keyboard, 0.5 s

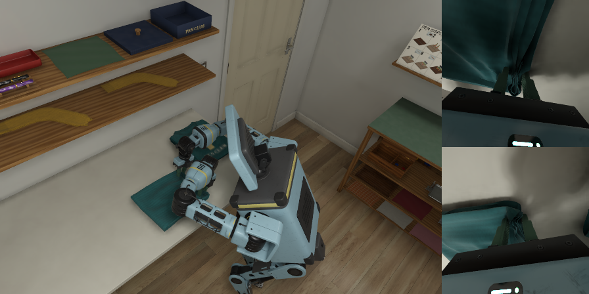R -111 1439 1238, -14 98 -15, 69 20 69, 27. L 14 1439 1112, -14 98 -13, 70 19 69, 28. Base. Camera 1456, 6 70 71, 100 -8 0

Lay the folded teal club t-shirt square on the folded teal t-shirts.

R> a3 s2 k2 j2 x4 L> a3 s2 k3 j3 x5
